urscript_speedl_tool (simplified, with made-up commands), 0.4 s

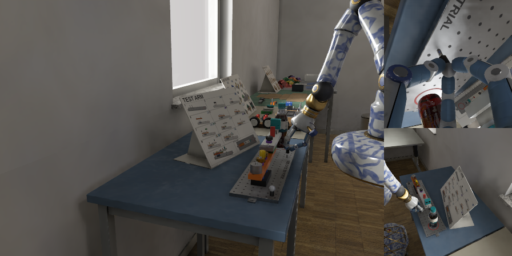R 384 383 1244, -39 90 19, -84 -43 33, 13, tips 0 -12 146, 13 7 146, -14 8 146. Base. Camera 445, 0 24 97, 100 2 0

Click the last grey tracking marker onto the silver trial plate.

speedl(in_tool([-0.001, -0.001, 0.002, 0.00, 0.00, 0.00]), a=5)
rq_move(255)
set_thumb([0.000, -0.005, 0.003])
set_index([0.004, 0.003, 0.003])
set_middle([-0.002, 0.000, 0.001])
set_base([0.000, 0.000, 0.000])
